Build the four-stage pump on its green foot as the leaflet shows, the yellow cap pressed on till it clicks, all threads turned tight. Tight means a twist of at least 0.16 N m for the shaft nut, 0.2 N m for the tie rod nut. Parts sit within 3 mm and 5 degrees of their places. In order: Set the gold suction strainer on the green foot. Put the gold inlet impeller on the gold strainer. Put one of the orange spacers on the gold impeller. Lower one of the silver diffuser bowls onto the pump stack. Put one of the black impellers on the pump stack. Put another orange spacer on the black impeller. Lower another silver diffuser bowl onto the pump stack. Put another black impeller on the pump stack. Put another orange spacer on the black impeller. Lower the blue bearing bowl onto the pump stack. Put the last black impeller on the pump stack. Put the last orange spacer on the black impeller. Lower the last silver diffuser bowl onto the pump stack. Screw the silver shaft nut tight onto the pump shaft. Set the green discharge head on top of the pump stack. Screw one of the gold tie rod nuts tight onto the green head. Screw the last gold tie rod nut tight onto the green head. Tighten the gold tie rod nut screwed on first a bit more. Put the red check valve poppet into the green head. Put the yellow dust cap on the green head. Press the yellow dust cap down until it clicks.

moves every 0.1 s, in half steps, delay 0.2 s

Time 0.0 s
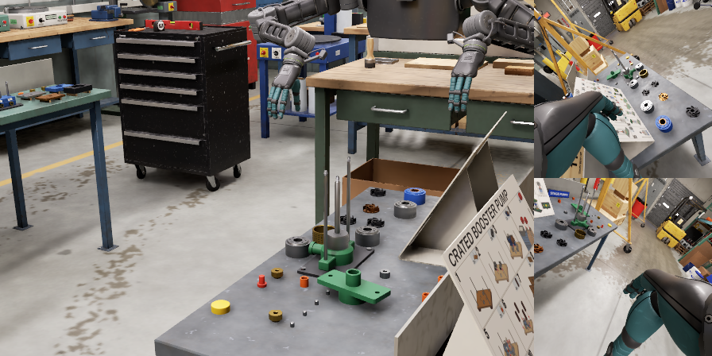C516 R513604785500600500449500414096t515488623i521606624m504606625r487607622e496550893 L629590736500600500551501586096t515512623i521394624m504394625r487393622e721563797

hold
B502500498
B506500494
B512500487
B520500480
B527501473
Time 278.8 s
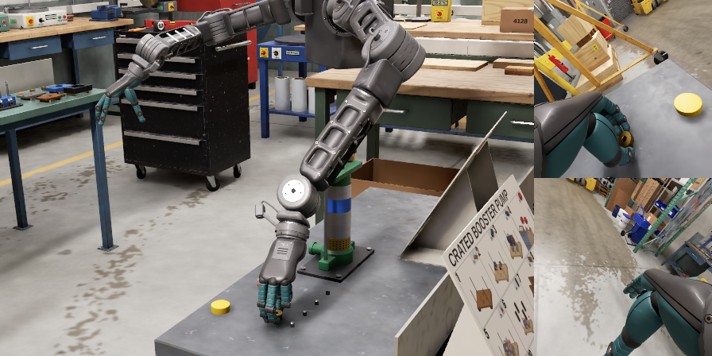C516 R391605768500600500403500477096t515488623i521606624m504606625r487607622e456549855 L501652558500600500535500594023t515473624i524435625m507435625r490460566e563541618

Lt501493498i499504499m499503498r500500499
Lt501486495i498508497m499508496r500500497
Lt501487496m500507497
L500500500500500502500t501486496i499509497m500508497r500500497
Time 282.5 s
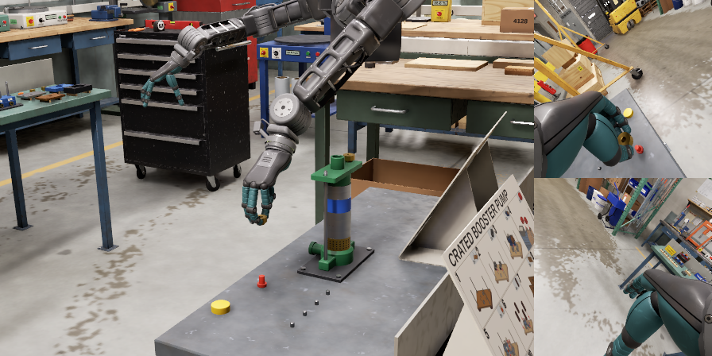C516 R413605829500600500400500497096t515488623i521606624m504606625r487607622e495549901 L494621604499600500553500585018t515471624i524439625m506437625r489457556e571512648

L512486503500492500500
L524468503500484500500
L532454503500474500500
L534450503500468500500
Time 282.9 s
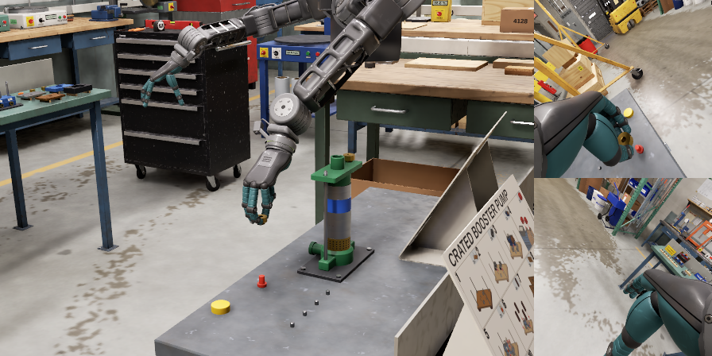C516 R413605830500600500400500497096t515488623i521606624m504606625r487607622e495549901 L495620605500600500551500586018t515471624i524439625m506437625r489457556e572512649

L534450503500464500500
L536454506502462500500
L536460506502462500500t501484495i499508497m500509496
L534462505500462498500t501482494i498509497m500510496
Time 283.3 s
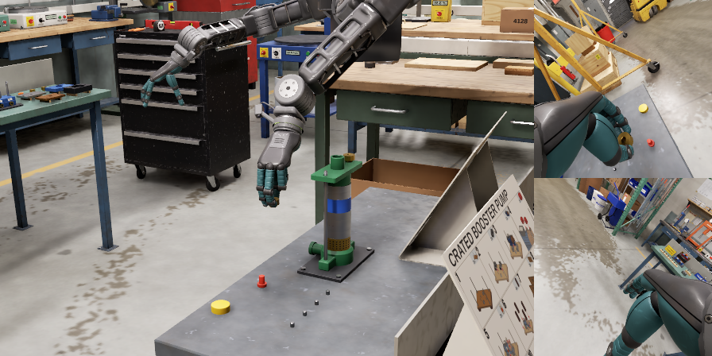C516 R413605830500600500400500497096t515488623i521606624m504606625r487607622e495549901 L501610605499600500532501595018t515471624i524439625m506437625r489457556e577505651

L533464507500462498500t501480494i498510497m500511496
L533466507500462500500i498509497
L538468506500460500500t501486496i499506498m500508497e518488510
L539468509500462500500
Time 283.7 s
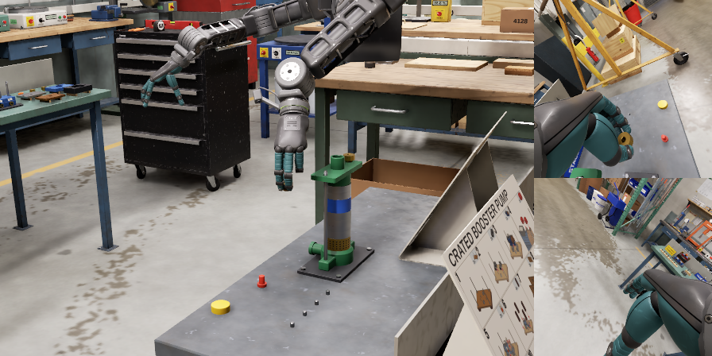C516 R413605830500600500400500497096t515488623i521606624m504606625r487607622e495549901 L508603606499600500506500600018t515471624i524440625m506437625r489457556e580500654

L541468509500462498500t502484495i498507497m499509496
L543468509500462498500t502482494i498508497m499511495
L549472511500464500500t502484495m499509496
L551478511500468500500t501486496i499506498m500508497
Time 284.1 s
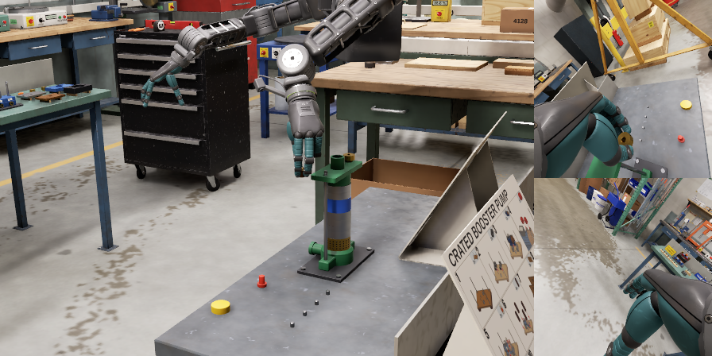C516 R413605830500600500400500497096t515488623i521606624m504606625r487607622e495549901 L517596608499600500478500598018t515471624i524440625m507437625r489457556e584497656

L547494510500474500500
L533506507500482498500
L518510504
L506504501
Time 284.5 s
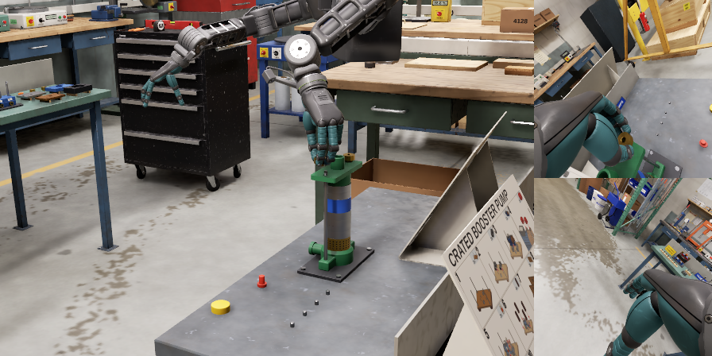C516 R413605830500600500400500497096t515488623i521606624m504606625r487607622e495549901 L525592609499600500458500591018t515471624i524439625m506437625r489457556e587493659

L502500500502500500500
hold
L500500500
hold
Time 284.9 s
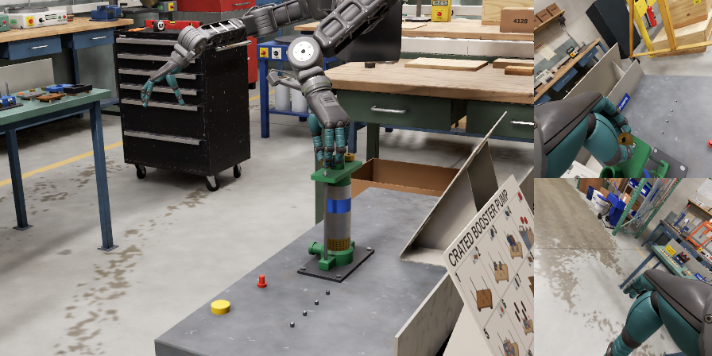C516 R413605830500600500400500497096t515488623i521606624m504606625r487607622e495549901 L529593610500600500453500588018t515471624i524439625m506437625r489457556e587493659

hold
hold
L498500498
hold
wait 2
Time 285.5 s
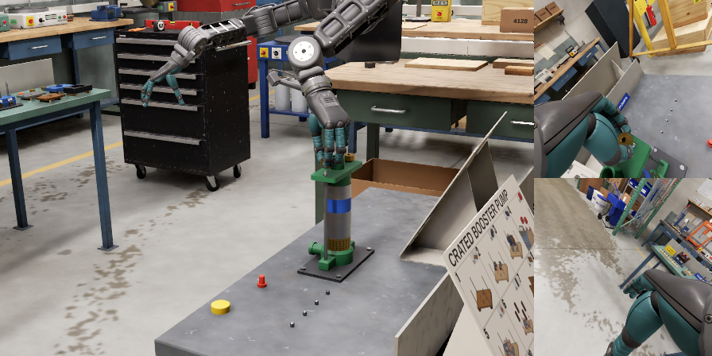C516 R413605830500600500400500497096t515488623i521606624m504606625r487607622e495549901 L529593610500600500453499588018t515471624i524439625m506437625r489457556e587493659

L500504500498500498500
L498510500499500496500
L498516500499500496500
L498518500e494516490
L500512500
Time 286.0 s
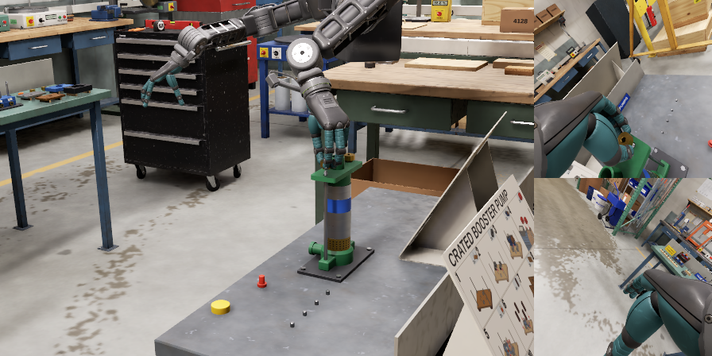C516 R413605830500600500400500497096t515488623i521606624m504606625r487607622e495549901 L529594610501600500453501588018t515471624i524439625m506437625r489457556e586493658

L500506500
Lt501485496m499509496
Lt501483495i499508498m499510496
Lt501480494m500511496
L502502502502510502500t501482495m500510496
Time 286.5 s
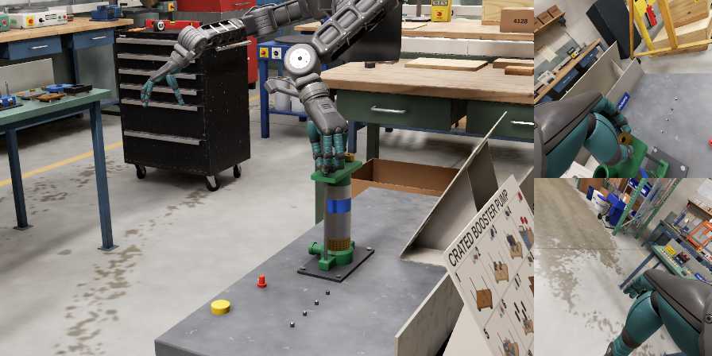C516 R413605829500600500400500497096t515488623i521606624m504606625r487607622e495549901 L528596610502600499453501588018t515472624i524440625m506438625r489457556e586495657

L503502505501524504500t501483495i498507498
L503502505501540504500t501484495m499509496
L503504503500550502500
L503504503500562500500t499485496
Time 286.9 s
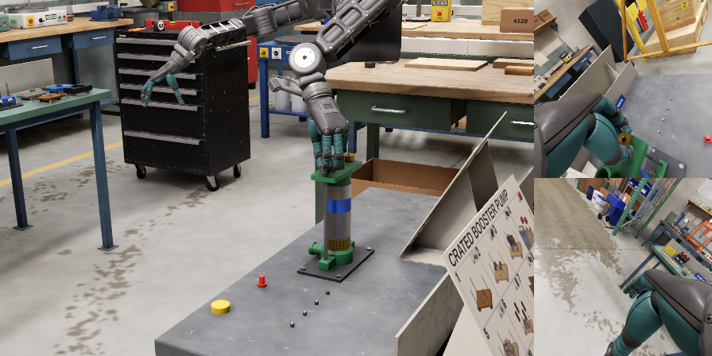C516 R413605829500600500400500497096t515488623i521606624m504606625r487607622e495549901 L528596610500600500463500593018t516471624i524439626m506438625r489457556e587494659

L503502503500568500500m500508497
L503502503500572500500i499507498e527480526
L503504503500568500500
L504502501500546500500
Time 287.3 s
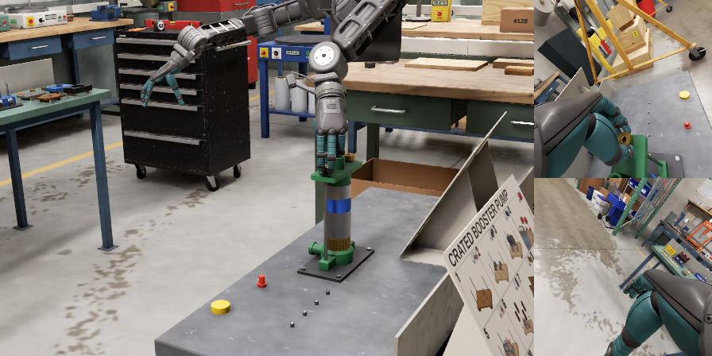C516 R413605829500600500400500497096t515488623i521606624m504606625r487607622e495549901 L528596610499600499505501600018t516472624i524439626m506438625r489457556e592489663

L504502501
hold
hold
L502504500500498498500t498489497i499506498m500506498
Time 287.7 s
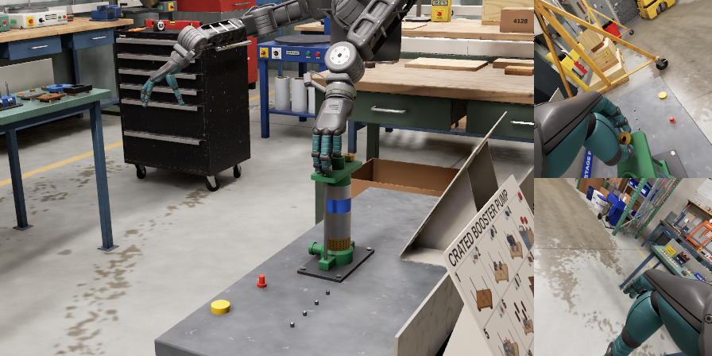C516 R413605829500600500400500497096t515488623i521606624m504606625r487607622e495549901 L528596610499600500531501595018t516471624i524439626m506438625r489457556e594486666

L502504500500488498500t499496499i500502499m500502499
L502504500500450500500t500501500i500499500m500499500
L502504500502410500500t500503500i500497500m500497500
L500502500500388500500t500505500i499495500m500495500e464544457
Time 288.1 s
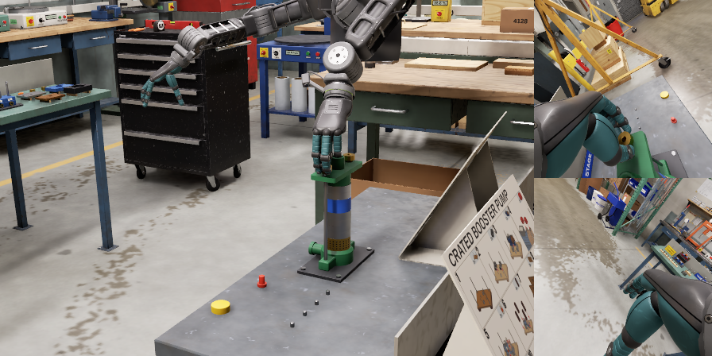C516 R413605829500600500400500497096t515488623i521606624m504606625r487607622e495549901 L528596610500600500525500597019t516472624i525439626m506437625r489457556e594486666

L498500500500384500500t500505500i499492499m500494500r500502504
L498498502500384500500t499501500i499494500m500496500r501503506
L500500500500384498500i500497500r501503507
L500500500500384498500r500501505e449562460
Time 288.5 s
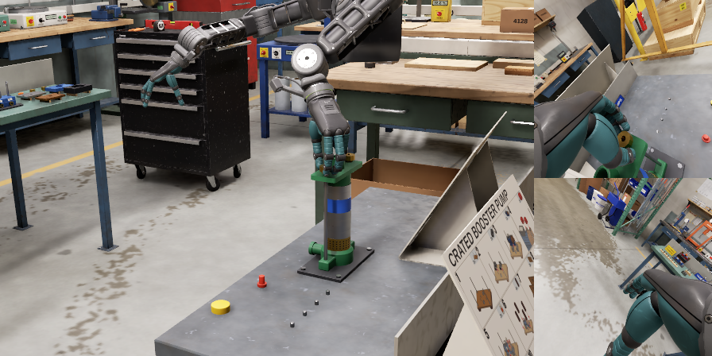C516 R413605829500600500400500497096t515488623i521606624m504606625r487607622e495549901 L528597610499600500452500588031t516477624i524432625m506432625r490458558e588494659

L500500502500386498500i500501500r500500504
L498500502500386500500
L500500500500386500500
L500500498500386500500
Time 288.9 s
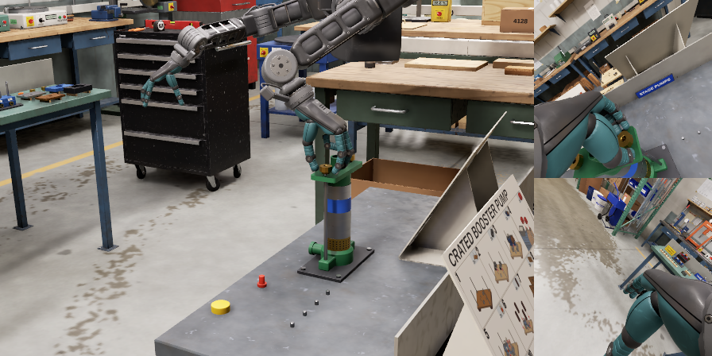C516 R413605830500600500400500497096t515488623i521606624m504606625r487607622e495549901 L529596610500600500403500525030t515476624i524430626m506431625r490460565e578505651

L500500498502386500500
L500500500500386500500
L500500500500386500500e498520498
L502500500500386500500
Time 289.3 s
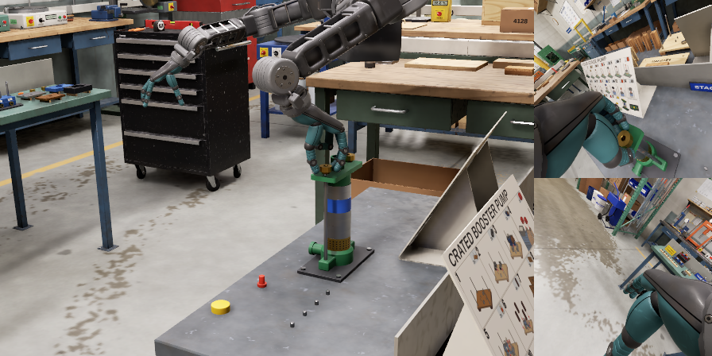C516 R413605829500600500400500497096t515488623i521606624m504606625r487607622e495549901 L528597610500600500415500447030t515476624i524431626m506431625r490460566e570514648

L500502502500386500500
L502500500500386500500
L500500500500386502500
L502498498500386502500
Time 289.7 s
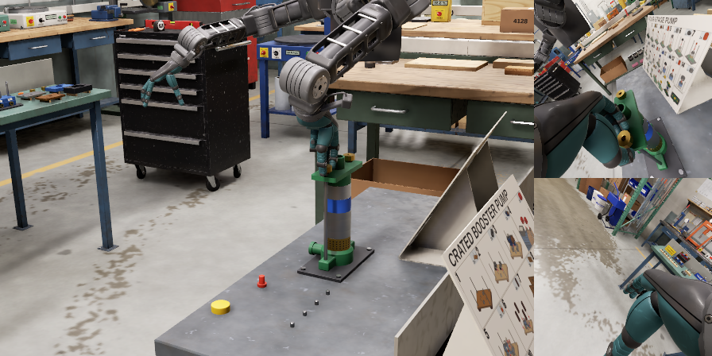C516 R413605830500600500400500497096t515488623i521606624m504606625r487607622e495549901 L529597610500600500469500405030t515476624i524431626m506431625r490460566e571516648

L502500500500386502500e564462524
L502500502500386502500
L502500502500386502500
L502500502500386500500
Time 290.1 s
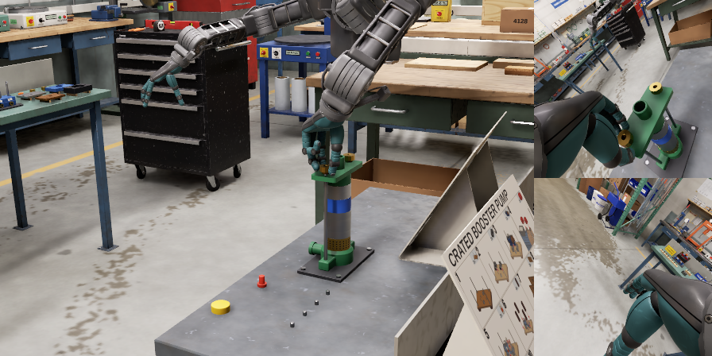C516 R413605829500600500400500497096t515488623i521606624m504606625r487607622e495549901 L528597610500600500556500417030t515476624i524431626m506431625r490460566e581509651

L500500502502394500500
L500500502500430502500
L502500502e519490514
hold
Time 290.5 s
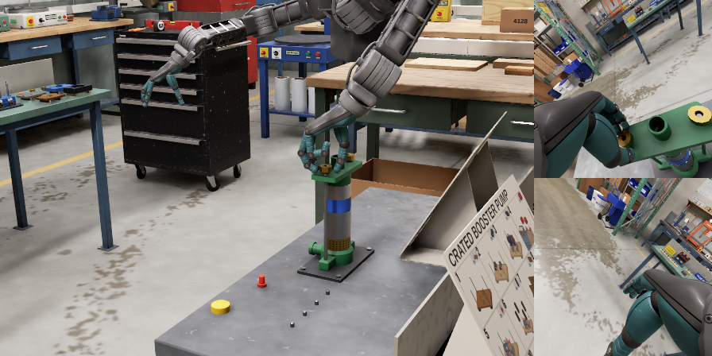C516 R413605830500600500400500497096t515488623i521606624m504606625r487607622e495549901 L529597610500600501598500479030t515476624i524431626m506431625r490460566e593498659

hold
L500500500500502500500t500496500i500505500m501504500
L500500500500504500500
L498500500500506500500t500496500i500506500m500505500
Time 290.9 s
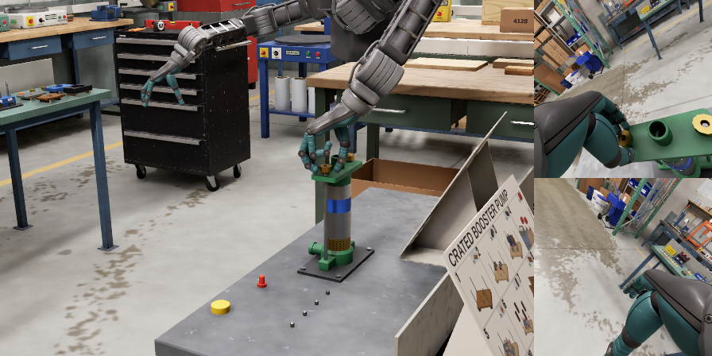C516 R413605830500600500400500497096t515488623i521606624m504606625r487607622e495549901 L529597610500600500599500484030t515476624i524431626m506431625r490460566e595497661

L498500500500510500500t500496500i500506500m500505500
L500500500500528500500t500501500i500501500m500505500
L500500500500548500500t500498499i500503499m500501499
L500500500500576500500t500492498i499505498m500503498r500500499
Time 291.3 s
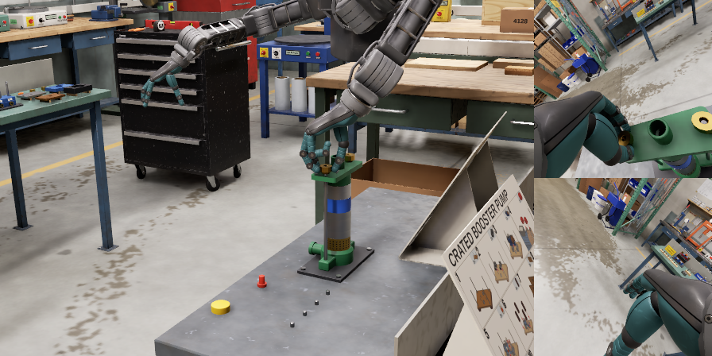C516 R413605830500600500400500497096t515488623i521606624m504606625r487607622e495549901 L528597610500600500598500478021t515473625i524436626m506436626r490460566e595497660

L500500500500596498500t501485496i499508497m499505497r500500497
L500500500500608498500t501485496i499509498m499506498
L500500500500610500500r500500497
L500500500500610500500i498509498m500506498r500500497e441548471
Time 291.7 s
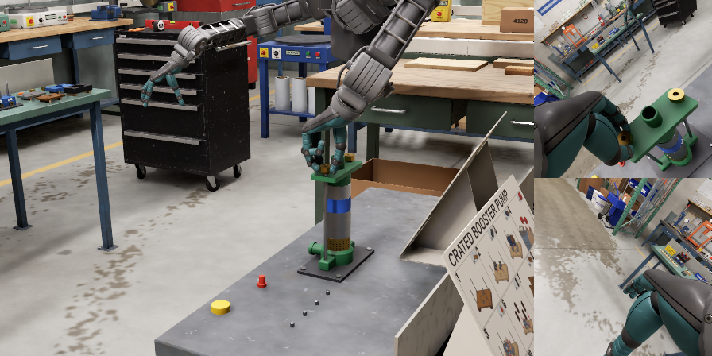C516 R413605830500600500400500497096t515488623i521606624m504606625r487607622e495549901 L529597610500600500571500429018t516471624i524437625m506437625r490460564e588504655

L498500500500608498500
L498500500500608498500t500486496r500500497
L500500500500610500500
L500500500498610500500r500499497
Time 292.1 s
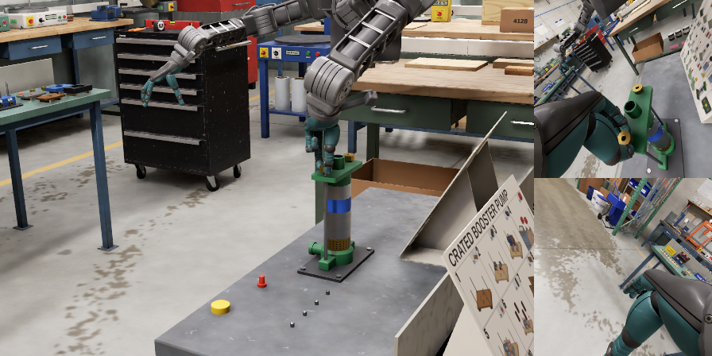C516 R413605830500600500400500497096t515488623i521606624m504606625r487607622e495549901 L529597610500600500502500400018t516471624i524438626m506438625r490460560e576513649

L498500500498610500500
L498500500498610500500
L500500500500610500500r500499499e510492502
L500500502500610500500
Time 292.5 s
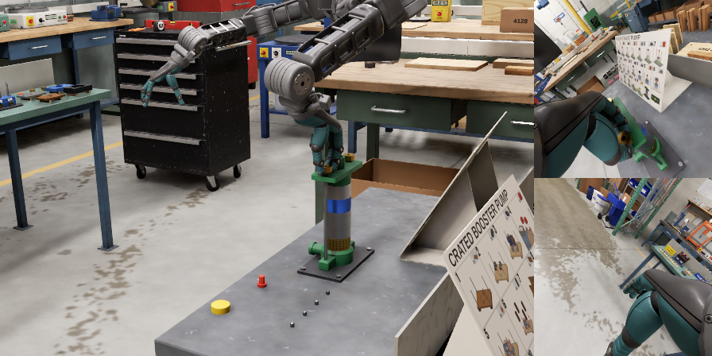C516 R413605830500600500400500497096t515488623i521606624m504606625r487607622e495549901 L529597610500600500431500427018t516470624i524438626m506438625r490459557e570516648

L500500502498610500500
L500500500498610500500t500486496i499509497r499499499
L500500500500608500500
L500500500500608500500
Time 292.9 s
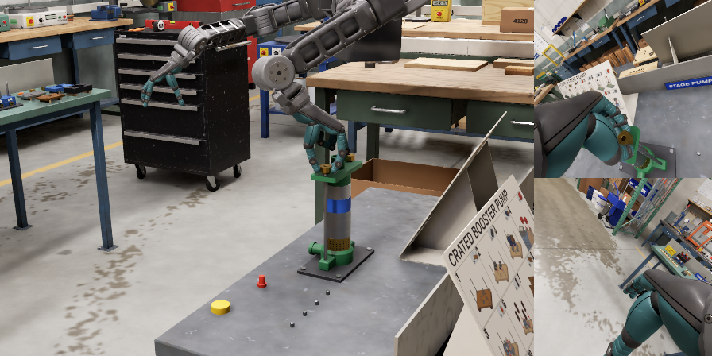C516 R413605829500600500400500497096t515488623i521606624m504606625r487607622e495549901 L529597610500600499400500496018t516471624i524438626m506438625r490458556e573512649

L500500500500610500500e547448529
L500500500500610500500
L502500500500608500500
L502500500500608500500e550448544
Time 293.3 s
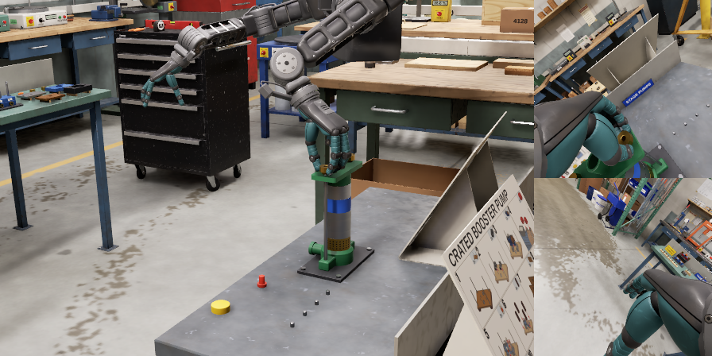C516 R413605830500600500400500497096t515488623i521606624m504606625r487607622e495549901 L528597610500600500426500567018t515471624i524438626m506438625r489457556e581502653

L500500500500608500500
L502500500500610500500
L502500500500602500500
L502500500500566500500
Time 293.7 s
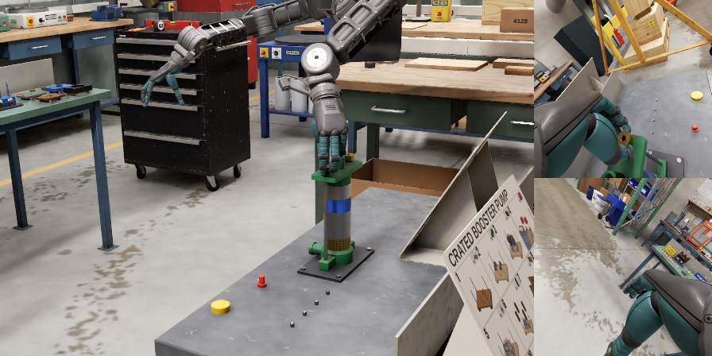C516 R413605830500600500400500497096t515488623i521606624m504606625r487607622e495549901 L528597610500600500493500600018t515471624i524438626m506438625r489457556e590491661

L502500500502526502500
hold
hold
L500500500500494500500t500490497i498507497m500505498e504508499
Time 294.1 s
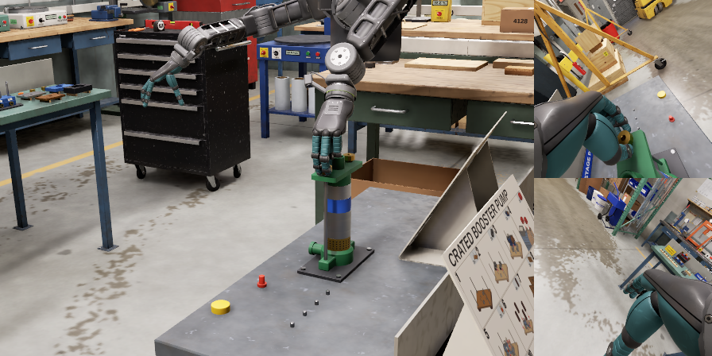C516 R413605829500600500400500497096t515488623i521606624m504606625r487607622e495549901 L529597610500600500533500594018t515470624i524437626m506437625r489457556e594486666

L500500500500484500500t500497499i499502499m500502499
L500502498500448500500t500501500i500499500m500499500
L498500498502410500500t500503500i500497500m500497500
L498500498500388500500t500505500i500496500m500496500
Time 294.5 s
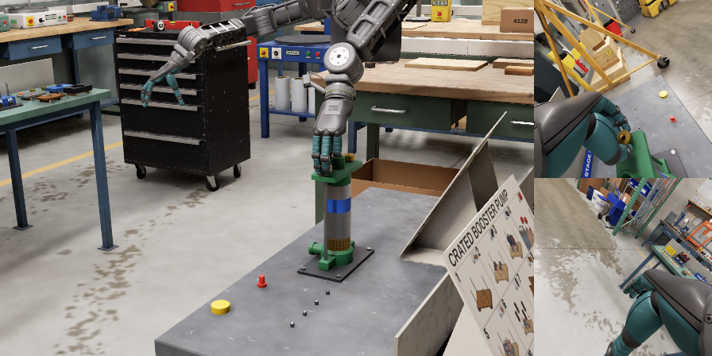C516 R413605829500600500400500497096t515488623i521606624m504606625r487607622e495549901 L529597611500600500527500596019t515470624i524436626m506436625r489457556e595487666

L500500498500382500500e453550451
L500500500500382500500t500502500i500496500m500498500r500501502
L500500500500382500500i500498500r501502506
L498502500500382498500r501503507
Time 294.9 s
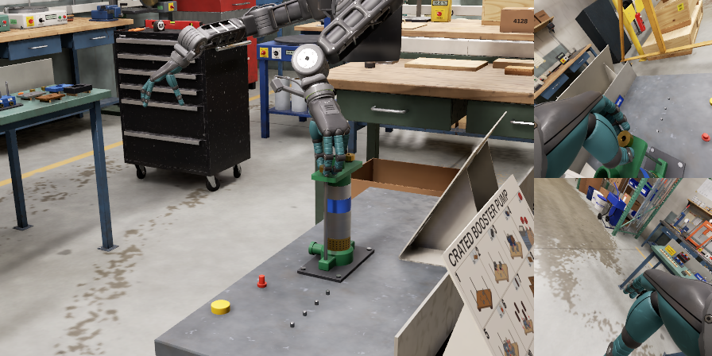C516 R413605829500600500400500497096t515488623i521606624m504606625r487607622e495549901 L529597610499600500453500588028t515475624i524432626m506432625r489457556e588494659

L498502500500384498500r500502506e452564467
L500500500500384500500r500500504
L500500500500386500500r500500503
L500500500502386500500
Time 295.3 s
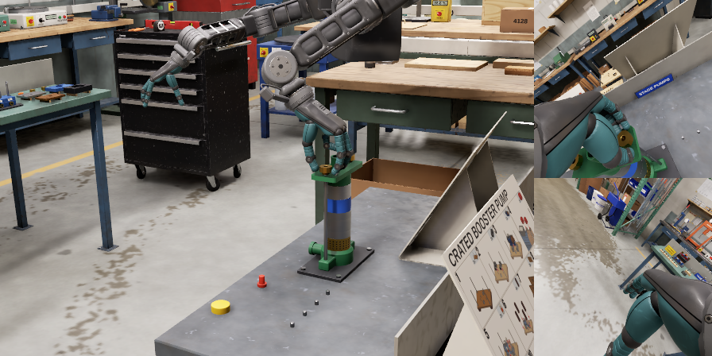C516 R413605829500600500400500497096t515488623i521606624m504606625r487607622e495549901 L528597610500600500403500526029t515475624i524431626m506431625r490460563e578506651

L498500500502386500500
L500500498500386500500
L502500498500386500500
L502500500500386500500
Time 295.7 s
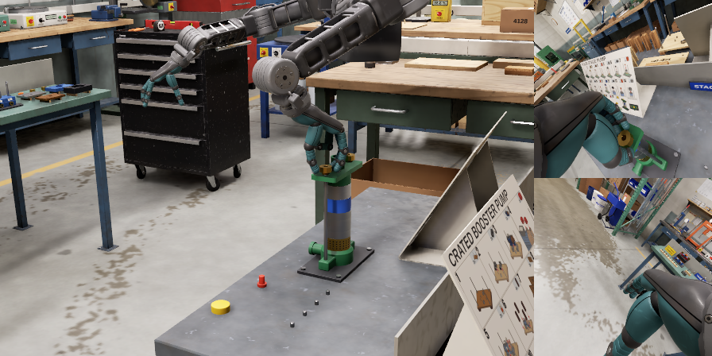C516 R413605829500600500400500497096t515488623i521606624m504606625r487607622e495549901 L528597610499600500415500448029t515475624i524431626m506431625r490460566e571514648

L502502502500386500500m500498501e520500502
L500500500500386500500
L500500500500386500500
L502500500500386500500
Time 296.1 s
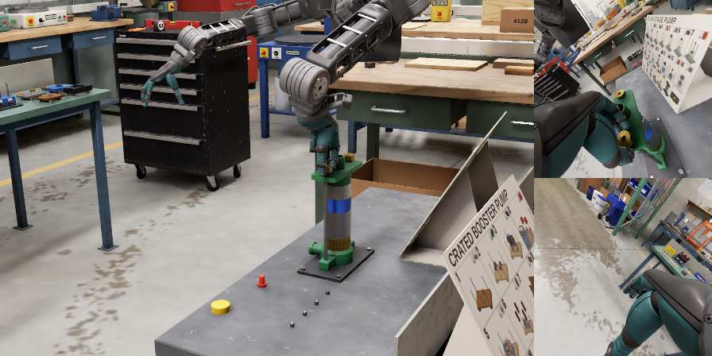C516 R413605830500600500400500497096t515488623i521606624m504606625r487607622e495549901 L529597610500600500479500402029t515475624i524431626m506431626r490460566e571516648

L502500500500386502500
L502500500500386502500e570454534
L502500502500386502500
L500500502500386502500
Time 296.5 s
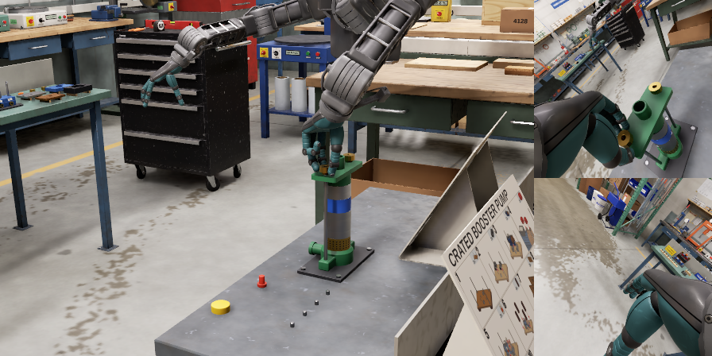C516 R413605830500600500400500497096t515488623i521606624m504606625r487607622e495549901 L529597610500600500556500417030t515475624i524431626m506431626r490460566e581509651

L502500502500394502500
L502500502500432502500
L502500502500472500500
hold
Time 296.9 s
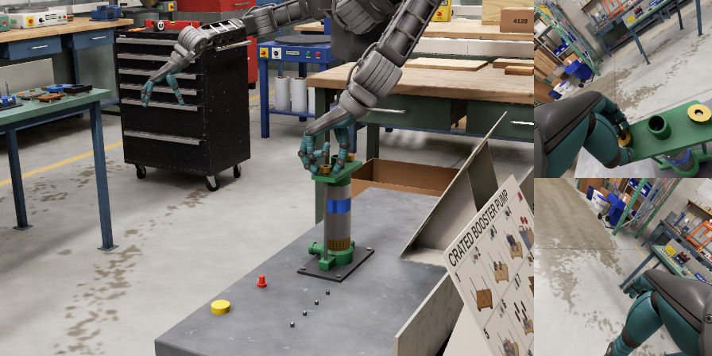C516 R413605830500600500400500497096t515488623i521606624m504606625r487607622e495549901 L529597610500600500598500478030t515475624i524431626m506431626r490460566e593499659

hold
Lt500496501i500506500m500506500
L500500500500504500500
L498500500500508500500t500496500i500506499m500506499
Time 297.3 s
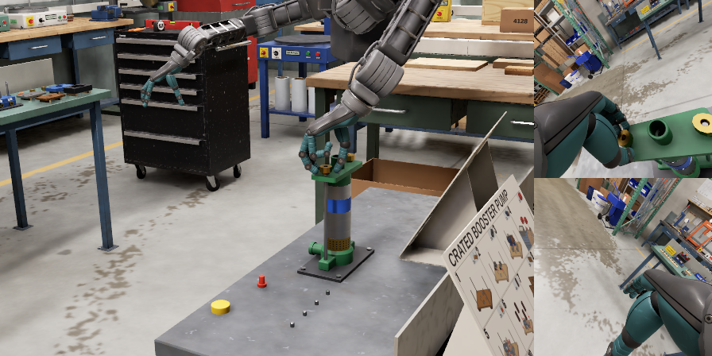C516 R413605829500600500400500497096t515488623i521606624m504606625r487607622e495549901 L529597610500600500599500484029t515475624i524431626m506431626r490460566e595496661

L498500500500512500500t500495500i499504500m500502499
L500500500500528500500t500499499i499501499m500502499e498522489
L500498500500548500500t501493498i499503499m500504499
L500500500500574500500t501487496i499507498m500507498r500500497
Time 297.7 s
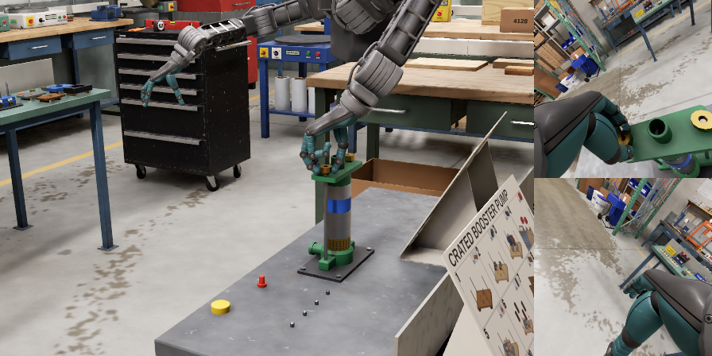C516 R413605830500600500400500497096t515488623i521606624m504606625r487607622e495549901 L528597610500600500598500479021t515472625i524436626m506436626r490460566e594497660

L500500500500596500500t501484495i499509498m500508497
L498500500500608500500r500500497
L498500500500610500500r500500497
L500500500500610498500
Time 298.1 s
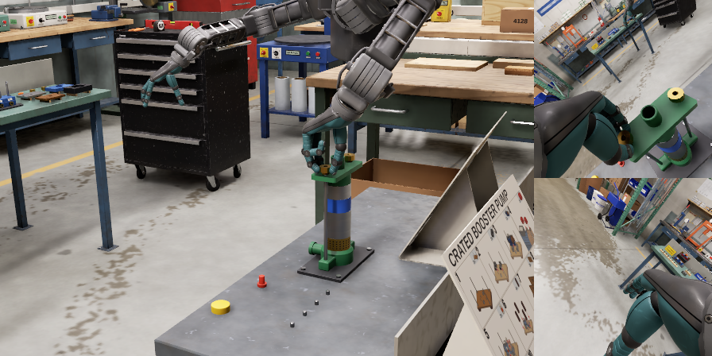C516 R413605829500600500400500497096t515488623i521606624m504606625r487607622e495549901 L529597610499600500570500429018t515470624i524437625m506437625r490460563e588505655

L500500502500610498500t500485496r500500497
L500500502498610498500
L500500500498610500500r500499497e469524491
L500500500500610500500
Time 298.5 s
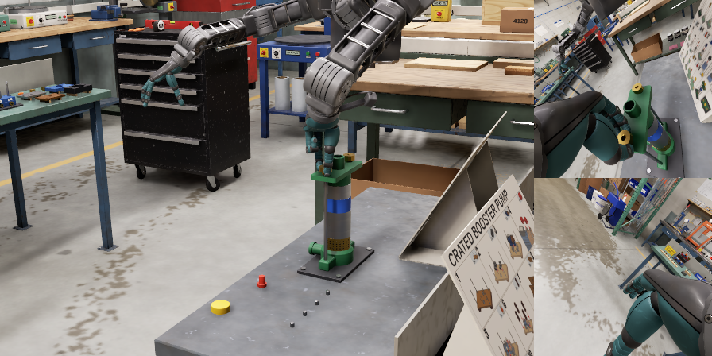C516 R413605829500600500400500497096t515488623i521606624m504606625r487607622e495549901 L528597610499600500501500400018t516470624i524437625m506438625r490460560e575513649

L500500500500608498500
L500500500498608498500r500499499
L500500502498610500500
L500500500500610500500
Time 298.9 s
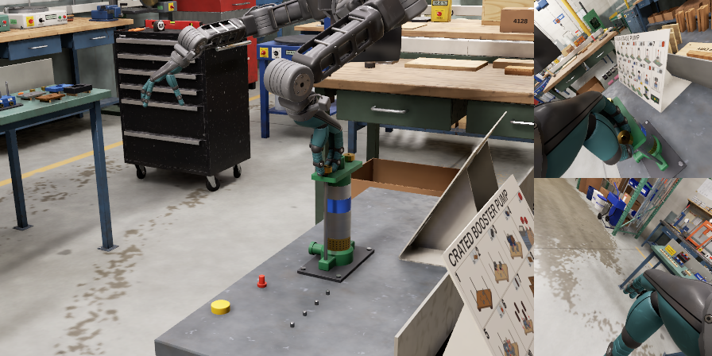C516 R413605830500600500400500497096t515488623i521606624m504606625r487607622e495549901 L528597610500600500431500428018t515470624i524437625m506438625r490459557e570516648

L500500500500610500500t500485495r500499499e527472510
L500500500500608500500
L500500500500608500500
L500500500500610500500
